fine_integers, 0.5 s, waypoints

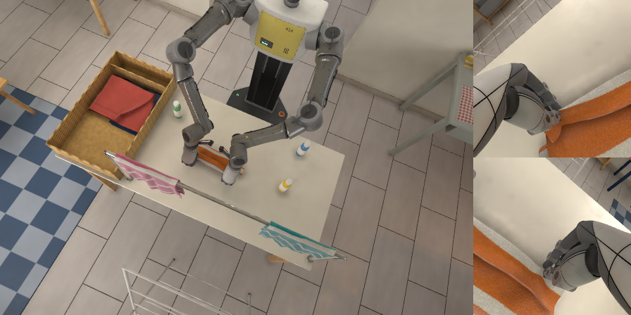R 741 -144 849, -37 0 -93, 93 1 -37, 0, tips 19 50 132, 24 63 136, 5 58 134, -12 55 131. L 747 48 850, -36 0 -93, -93 -1 36, 0, tips 18 -48 132, 23 -63 136, 5 -61 135, -11 -56 131. Base. Camera 1163 120 2218, -35 -5 -93, -40 91 10
74102,-14363,84919,-20045,-20277,3806,0,1855,4953,13216,2393,6296,13638,546,5819,13424,-1179,5464,13148,74657,4784,85013,20272,-20119,-3804,0,1830,-4815,13235,2333,-6260,13573,546,-6114,13474,-1111,-5594,13148,0,0,0

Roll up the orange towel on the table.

74514,-14259,82819,-19795,-20027,4191,0,2055,7153,12116,2195,4295,12838,549,5145,13052,-1181,5504,13149,74982,4841,82880,19998,-19859,-4196,0,2030,-7114,12036,2166,-4344,12779,557,-5437,13087,-1111,-5694,13148,4,-1,0
